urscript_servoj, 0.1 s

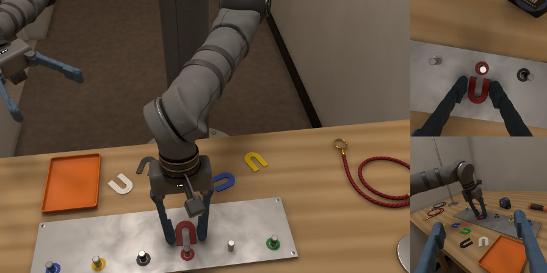R joints -16 27 17 116 120 -61 130, 476 -263 177, 68 73 -7, 73 -68 -2, 124. L joints 55 -16 -19 37 150 99 -1, 701 -4 25, 22 2 -98, 8 -100 0, 41. Camera 1043 20 671, -67 2 -75, 4 100 0
servoj([-0.2841, 0.4675, 0.3011, 2.0238, 2.1002, -1.0674, 2.2632]) # right
rq_move(0) # right
servoj([0.9623, -0.2860, -0.3401, 0.6433, 2.6261, 1.7294, -0.0131]) # left
rq_move(170) # left

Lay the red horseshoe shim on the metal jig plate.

servoj([0.7570, -0.2409, -0.4205, 1.0129, 2.5160, 1.7945, -0.0064]) # left
